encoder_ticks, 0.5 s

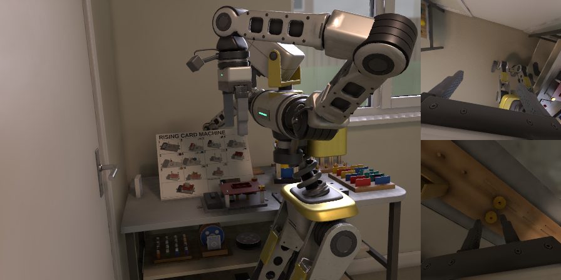R joints 63 103 -105 69 -65 55 -1, 169 -693 808, 0 0 -100, -67 -74 0, 38. L joints 7 120 28 120 -45 101 -139, 269 301 1179, 0 0 -100, 0 -100 0, 110. Torso joints 406. Base. Camera 437 1029 1293, -15 -97 -19, -99 16 -6
2762,3218,853,2827,1305,2670,2038,38,2129,3418,2369,3418,1535,3196,465,110,406,0,0,2048

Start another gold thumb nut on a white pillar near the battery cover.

2760,3220,853,2830,1305,2668,2037,38,2129,3418,2369,3418,1535,3196,465,110,406,0,0,2048
